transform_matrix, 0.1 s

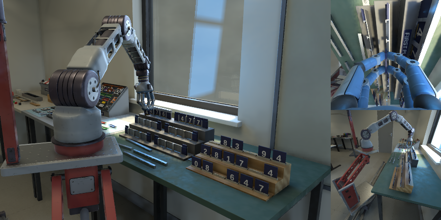R 791 -375 175, -15 -7 -99, 43 -90 0, 0, tips 18 -7 146, 18 8 146, -18 7 146, -18 -7 146. Base. Camera -746 -1 516, 93 -29 -22, -30 -95 0
matrix: 0.892 0.428 -0.146 0.791 0.423 -0.904 -0.067 -0.375 -0.160 -0.002 -0.987 0.175; gripper: 0.000; thumb: 0.018 -0.007 0.146; index: 0.018 0.008 0.146; middle: -0.018 0.007 0.146; ring: -0.018 -0.007 0.146
base: 0.000 0.000 0.000

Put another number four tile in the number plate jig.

matrix: 0.887 0.436 -0.154 0.838 0.431 -0.900 -0.070 -0.358 -0.169 -0.004 -0.986 0.167; thumb: 0.018 0.004 0.141; index: 0.018 -0.007 0.139; middle: -0.018 -0.008 0.139; ring: -0.018 0.008 0.139
